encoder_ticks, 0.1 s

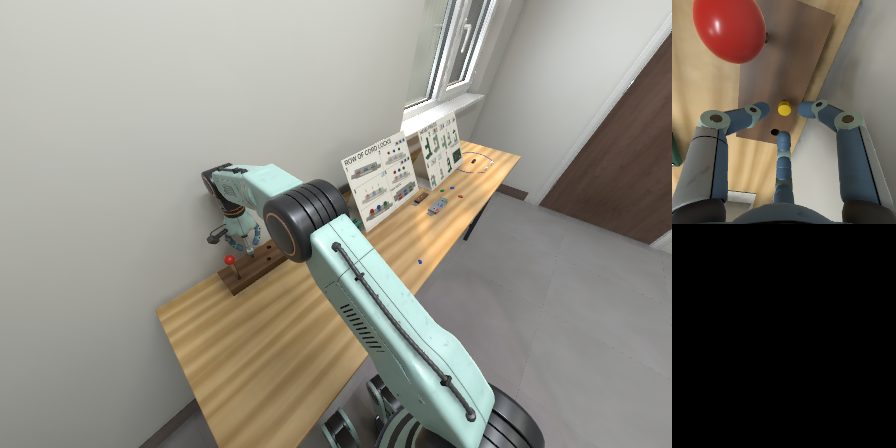R joints -10 43 54 -2 71 16, 622 110 86, 0 0 -100, 100 -9 0, 38, tips 0 -27 146, 24 13 147, -24 13 146. Torso joints 143. Base. Head -35 42. Camera 52 162 640, 60 -43 -67, -58 -82 0
1935,2541,2666,2024,2853,2225,38,0,-27,146,24,13,147,-24,13,146,143,0,0,2048,1645,2530

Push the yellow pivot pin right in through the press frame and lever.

1935,2548,2670,2024,2841,2225,38,0,-27,146,24,13,147,-23,13,146,143,0,0,2048,1646,2530
